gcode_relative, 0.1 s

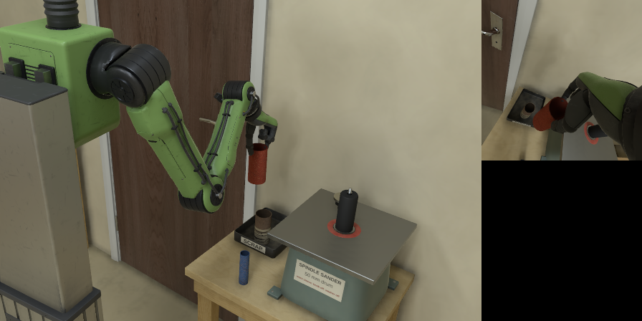R 514 -237 411, 0 0 -100, 94 -33 0, 32, tips 15 14 124, 15 77 125, 7 45 63, -10 43 56. Base. Camera -687 -791 1057, 79 40 -46, 47 -88 4

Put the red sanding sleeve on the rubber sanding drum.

G91 G1 X-0.2 Y-21.3 Z10.3 A0.0 B0.0 C-5.7 S16.5
